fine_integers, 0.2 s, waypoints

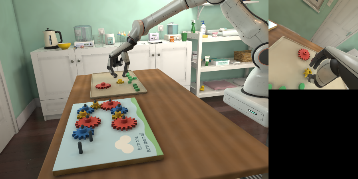R 687 -382 61, 0 1 -100, 96 -27 -1, 30, tips 21 41 177, 34 92 178, 9 92 178, -14 57 93, -31 56 84. Base. Camera 797 786 348, -15 -94 -31, -98 18 -5
68728,-38181,6052,-24977,-18949,-3,3004,2129,4091,17664,3358,9214,17821,892,9235,17829,-1393,5671,9334,-3066,5579,8410,0,0,0

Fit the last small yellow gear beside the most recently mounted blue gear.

68755,-38035,6030,-24977,-18948,-2,3011,2144,4118,17675,3357,9221,17819,889,9240,17856,-1395,5670,9341,-3038,5583,8421,4,8,2
